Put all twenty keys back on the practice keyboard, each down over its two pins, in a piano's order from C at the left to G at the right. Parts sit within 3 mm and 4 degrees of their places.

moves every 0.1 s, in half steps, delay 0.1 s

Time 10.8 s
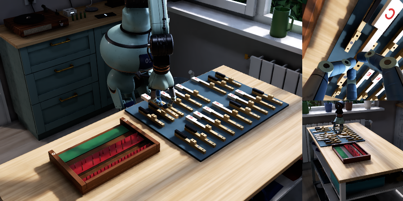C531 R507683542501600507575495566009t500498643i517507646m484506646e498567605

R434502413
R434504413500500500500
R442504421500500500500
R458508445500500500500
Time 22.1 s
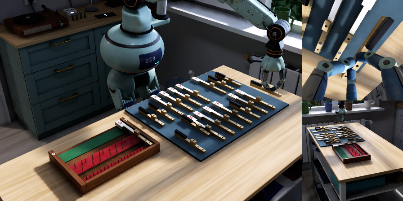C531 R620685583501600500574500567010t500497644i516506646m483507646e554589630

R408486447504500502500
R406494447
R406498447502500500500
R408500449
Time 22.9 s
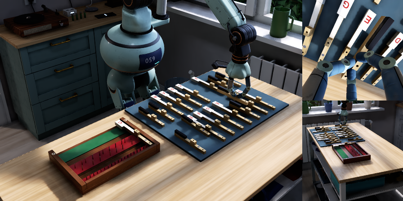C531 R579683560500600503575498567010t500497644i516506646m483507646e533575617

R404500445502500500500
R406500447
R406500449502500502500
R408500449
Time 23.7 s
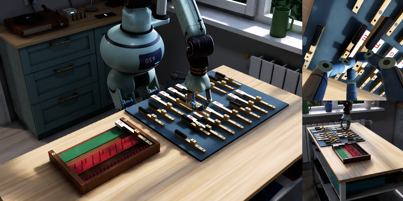C531 R537683537501600506574495567010t500497644i516506646m483507646e512577604

R408500447502500500500
R406500447
R404500447502500502500
R406500447
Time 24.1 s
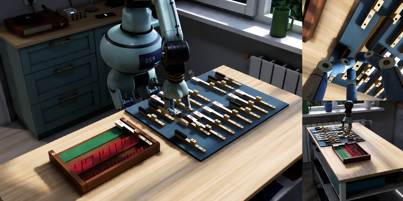C531 R516683525501600508574494567010t500497644i516506646m483507646e501584597

R408502447502500500500
R406502447
R410506447502500500500
R416508450
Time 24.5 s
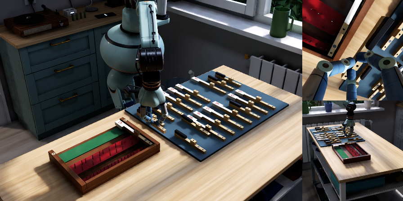C531 R495684514501600510574493566010t500497644i516506646m483507646e490598591

R440514465
R465514481
R485510491
R494506496
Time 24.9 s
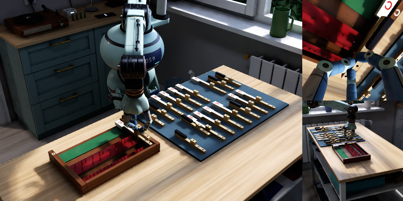C531 R486686509501600510574493566010t500497644i516506646m483507646e484613589

hold
hold
hold
R500506502502502498500e498524502
R500512504502504498500e496546500
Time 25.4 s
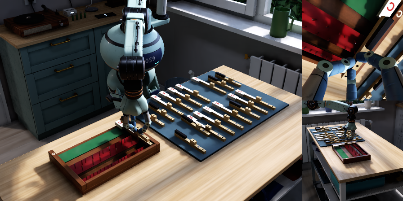C531 R486686509501600510574493567010t500497644i516506646m483507646e484616589

R500516502e496522500
R500516504e500492498
R500508500e500496500
R500512500e498520500
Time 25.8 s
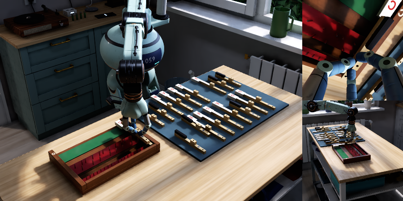C531 R486689509502599510575492565010t500497644i516506646m483507646e483621589

R500512500
R500508502500500498500
R500506502
R500508500500498500500e500492498
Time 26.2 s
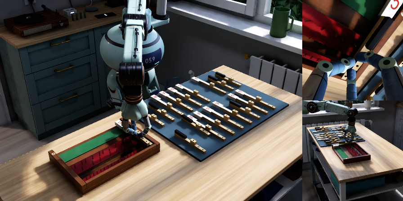C531 R486692510502599511575491565010t500497644i516506646m483507646e483623590

R500512498498498498500e500470498
R498514498494500496500e498446496
R498514502494502496500e498442500
R498506504494502496500e498450502
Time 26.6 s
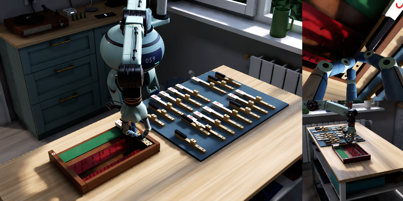C531 R486695509504600509575491566010t500497644i516506646m483507646e483615589

R500500500
R500504500498502498500
hold
R500498500500500500500i491499497
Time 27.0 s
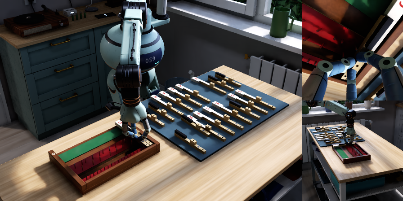C531 R486695510507600506576491565010t500497644i516506646m483507646e483610589

R500498500
R500500500
Ri493499498m506499498
Ri498500499m502500499
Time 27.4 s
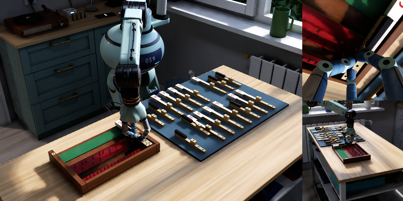C531 R486695510506600506575491565010t500497644i516506646m483507646e483610589

Rt500499500i501501500m499501500
Rt500496500i503502500m497502500
Rt500494500i504503500m496502500
Rt500484502i507506500m493506500
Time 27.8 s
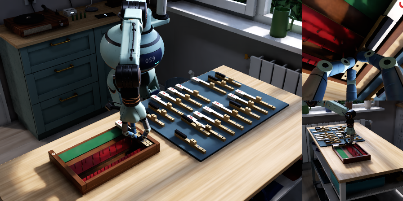C531 R486695510506600506575491565013t500496644i518507646m481507646e483610589

Rt500485502i506506500m496505500
Rt500488502m500502501
Rt500489503i503506501m504500500
R498500498t500488504i503507502
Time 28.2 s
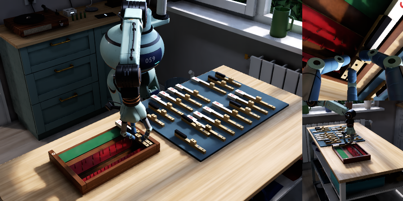C531 R486695510506600506575491565027t500486644i522509645m476512646e483610589

R498496498t500485504i505509502m501501500
R498484498t500484504i505509502
R504472502t500483504i505509501
R529462516t500495501i504508501m499500500
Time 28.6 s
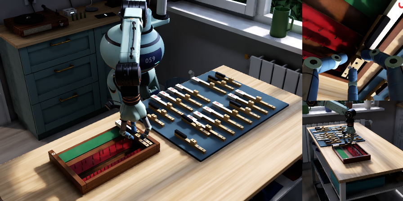C531 R486692509506600506575491565039t500472647i526515647m479512646e483607590

R560460533t500504499i500501500
R581470546498500502500t500507499i495495500
R588486551i494493499
R590494551500498502500
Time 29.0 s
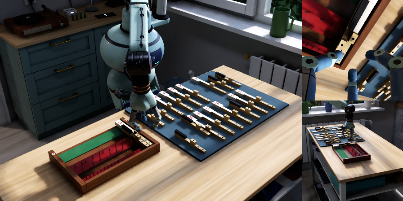C531 R497686515506600505576492565041t500472647i527518647m478512646e489592593

R590498551500498502500
R592498553
R592498553498500500500i499499500
R592500551498500502500
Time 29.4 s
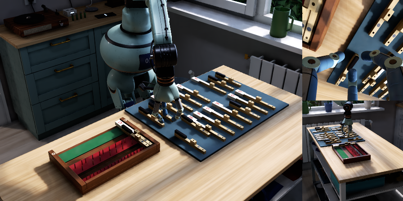C531 R519685528504600504575494566035t500475647i523513646m478512646e503579600

R592500551
R590500551
R591498549500500500500
R592500551
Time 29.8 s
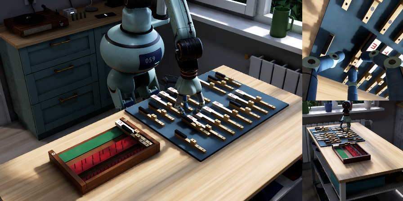C531 R539685539503600503575495566034t500475647i522513646m478512646e514574606

R590500551498498502500
R590500551
R592500553
R592500551500500500500
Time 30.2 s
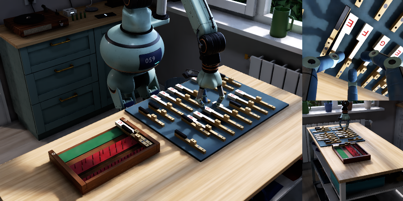C531 R557685549502600502575497566034t500475647i522512646m478512646e522573610

R592500551498500502500
R592500551
R590502551
R590504551498500500500
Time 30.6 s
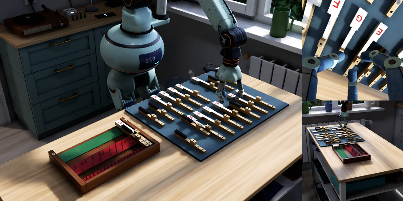C531 R579685561501600501575499566034t500475647i522512646m478512646e535575618

R590508551498500502500
R587520547
R573530540
R548536526
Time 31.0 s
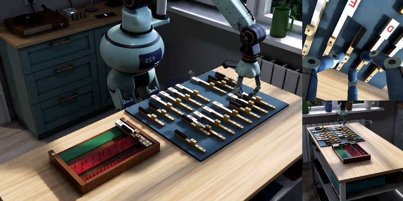C531 R599688572499600500575500566034t500475647i522512646m478512646e546583623

R521532514
R506520504
hold
hold
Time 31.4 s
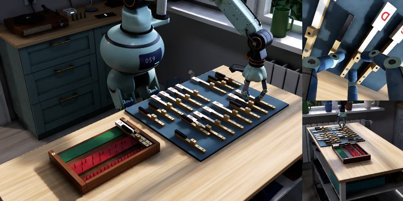C531 R603694574500600500575500566034t500475647i522512646m478512646e548586623

hold
R500504500
R498508500
R498516500498498500500
R498522500t500506500i496498500m504498500
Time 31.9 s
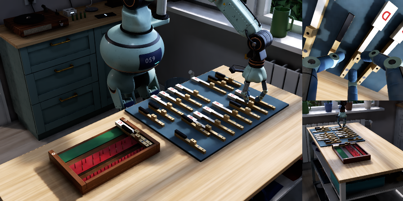C531 R603695574500600500575500566034t500475647i522512646m478512646e548587623

R498524500
R500522500t500506500i496498500m504498500
R500514500t500506500i496498500m504498500
R500506500t500506500i499499500m504498500
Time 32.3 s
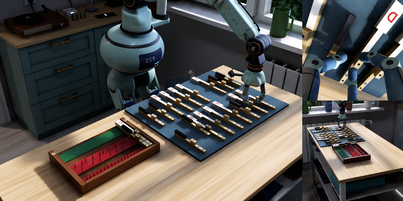C531 R603700574500600500574500567025t500481647i518511646m482510647e548590623

Rt500506500i501500500m500501500
R500502500t500506500i501501500m499501500
Rt500506500
Rt500506500
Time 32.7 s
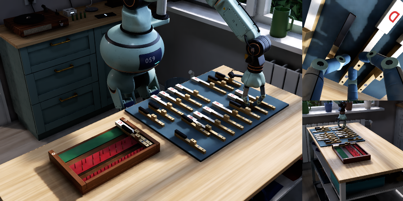C531 R603700574500600499574500567020t500488647i519511647m482510647e549590622

Rt500506500
Rt500502499i497499499m503498499
Rt500504497i492496497m508495497
Rt500502500i495497500m505497500
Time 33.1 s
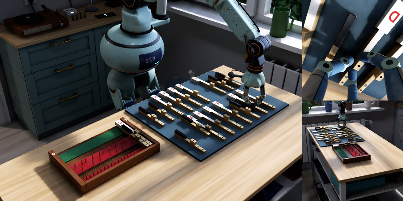C531 R603700574500600499574500567016t500494647i519511647m482510647e548590622

Rt500502500i498499499m502499499
Rt500503499i494498497m506498497
Rt500505497i492497496m508497496
hold
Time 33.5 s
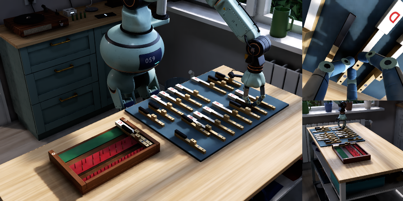C531 R603700574500600499574500567011t500497645i517509646m483507646e548590622

hold
Rt500502499
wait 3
R500498500
R500494500
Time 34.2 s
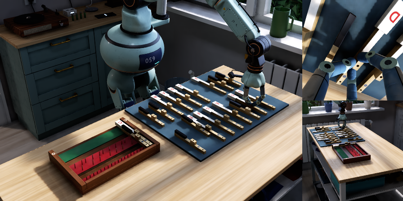C531 R603700574500600499574500567010t500498645i517508646m483507646e548590622

R500482500m508498497
R496464500t500501499
R483442491
R463430481
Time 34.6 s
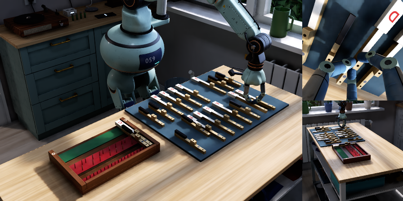C531 R603696574500600499574500567010t500498645i517508646m484507646e548587623

R438442467502500500500m508499497
R415464455504500500500i492498497
R404486449504500500500
R404494449504500500500
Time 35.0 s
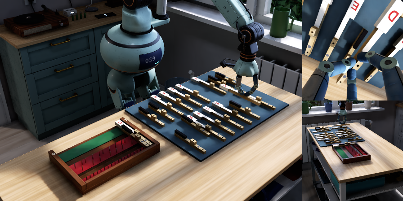C531 R587684566501600501574499567010t500498644i517508646m484507646e537574619

R404498449
R405500451502500500500
R403500451
R403500451502500500500
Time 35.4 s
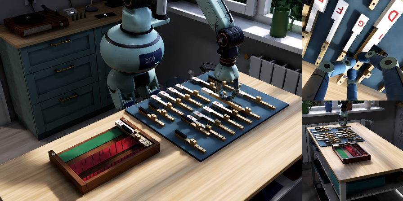C531 R566684555501600503574497567010t500498644i517508646m484507646e526572613

R401500450504500502500
R403500451
R404500449502500500500i492499497
R404500449
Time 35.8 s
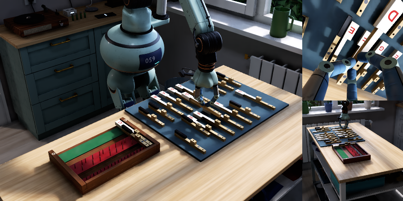C531 R545684544501600505574496567010t500498644i517508646m484507646e515573607

R403500451502500500500
R402500448
R404500449502500502500
R405500451
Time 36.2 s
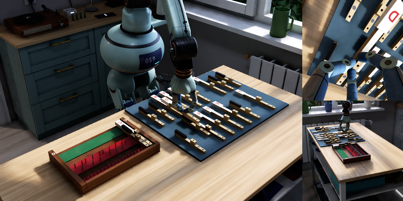C531 R526683535501600506574495567010t500498644i517508646m484507646e506576602

R403500451502500500500t500501500
R403500451
R404502449502502500500
R406502449502502500500m508498496
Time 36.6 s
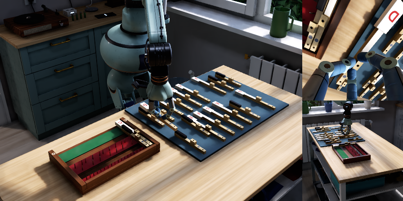C531 R502683523501600508574494567010t500498645i517508646m484507646e492586595

R405506451502500500500
R411508453i491498496
R438512467
R465514481m508499497
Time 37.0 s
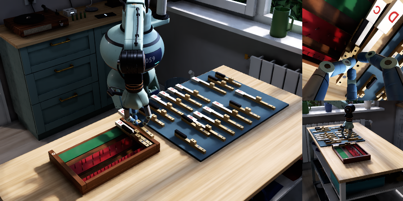C531 R484684514501600510575492566010t500498645i517508646m484507646e484598591

R486510493i492499497
R494506496
hold
hold
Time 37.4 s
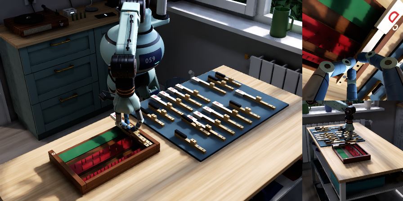C531 R479687511501600509574493566010t500498645i517508646m484507646e481606590

hold
R502504500500496500500
R502510500500494502500
R500514500
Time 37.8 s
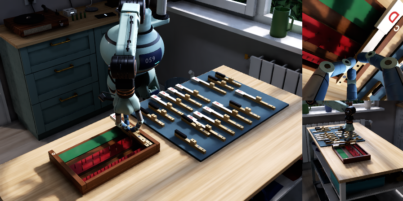C531 R479688511500600509573493568010t500498645i517508646m484507646e481606590

R500514500
R500514500
R502512500
R502510500
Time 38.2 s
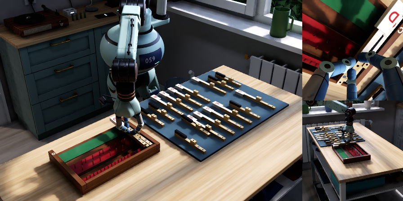C531 R479690511500600509573494568010t500498645i517508646m484507646e481608590

R500508500
R500508500500498498500
R500508500500496498500t500501499
R498510500498496498500
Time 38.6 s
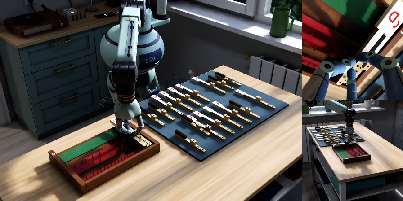C531 R480693511501600509572493569010t500498645i517508646m484507646e481610590

R498512502496498496500
R498512504494502496500
R498510504494504496500
hold
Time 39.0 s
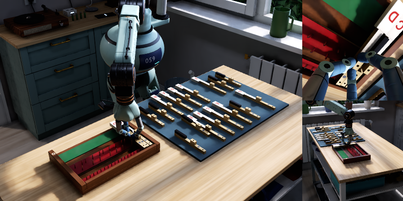C531 R479695511504600506572493569010t500498644i517508646m484507646e480605590

R500500500498502498500
R500500500
hold
Ri494499498m506499498
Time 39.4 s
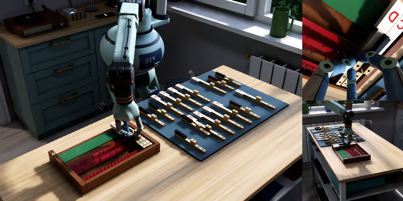C531 R479695511505600505572493569010t500498644i517508646m484507646e480604590

Rt500501500i498500499m502500499
Rt500499500i501501500m499501500
Rt500496500i503502500m497502500
Rt500494500i504502500m496502500
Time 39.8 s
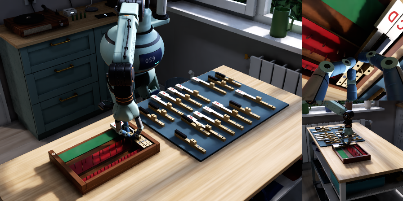C531 R479695511505600505572493569013t500497645i519509646m482508646e480604590

Rt500482501i508506500m492506500
Rt500484502i505504501m491508501
Rt500487501i501502500m490509501
Rt500488503i498500501m491510502
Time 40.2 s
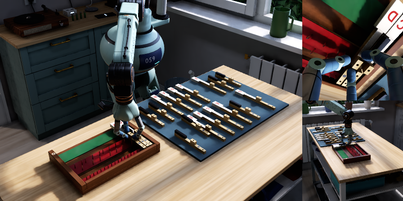C531 R479695511505600505572493569028t500486644i524513646m477510645e480604590

R500502500t500488503i497500500m492510502
R500496500t500485504i499501500m491512502
R500482498t500483505i501501500m491512503
R506470502t500488503i500499500m492512502
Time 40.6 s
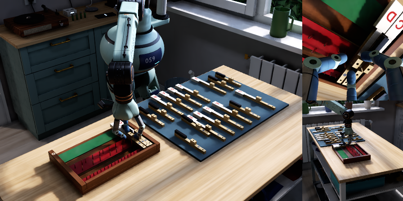C531 R479694511505600505573493568038t500475646i522513646m472513645e480603590

R537460519t500501500i499499500m495510502
R568462535t500506499i499499500m503499500
R587472545500500502500m509492500
R597486549m511490499
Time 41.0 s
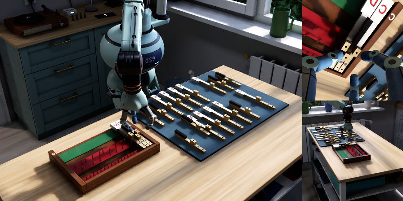C531 R491686517504600504573494568042t500474647i522512646m470520647e487588594

R599496550500500502500m509492499
R597498549
R599498550500502500500
R597500549498502500500
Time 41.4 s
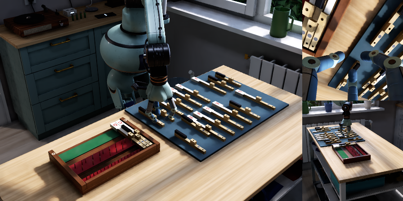C531 R513685528503600504573495568034t500475647i522512646m478513647e499578599

R598500552
R598500552500500500500
R599500550500502500500
R599500548
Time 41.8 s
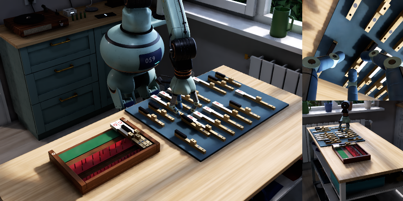C531 R534685539503600503574496567034t500475647i522512646m478513647e511573605

R599500550500500500500
R599500550500500502500
R599500550
R597500549500502500500
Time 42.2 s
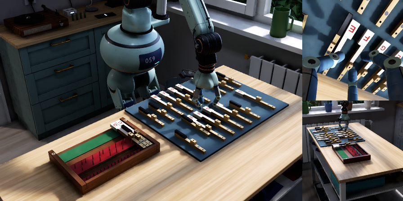C531 R556685550501600502574497567034t500475647i522512646m478513647e522572611

R599500550
R599500550498500500500
R599500550
R598500552500502500500
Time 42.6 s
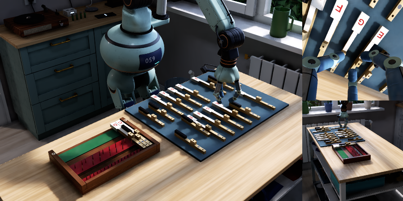C531 R577685560501600501575498567034t500475647i522512646m478513647e533574617

R598500552500502500500
R597500547
R597502549498500500500
R597502549498502500500
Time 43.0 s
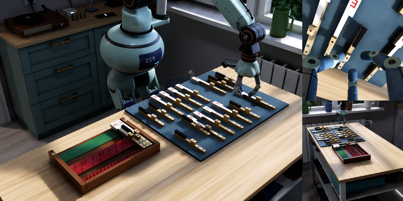C531 R599685571500600501575499566034t500475647i522512646m478513647e544580623

R595502547
R589502545500500500500
R566504533500500500500
R541506521
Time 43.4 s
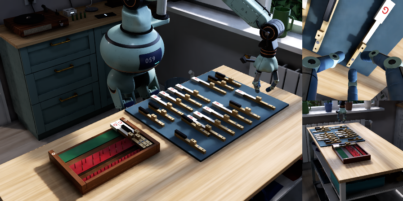C531 R616685580500600500576500565034t500475647i522512646m478513647e552587627

R517504509
hold
hold
hold
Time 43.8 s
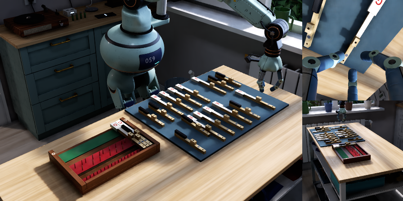C531 R620686582500600500576500565034t500475647i522512646m478513647e554591629

B500497500
B500490501
B501483502
B501477502
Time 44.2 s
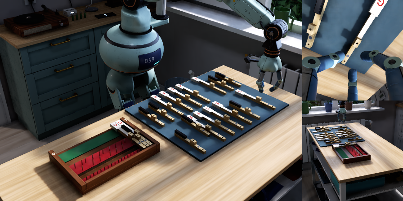C531 R618686581500600500576500565034t500475647i522512646m478513647e553591628

B502473502
B502469503
B502467503
B501467503
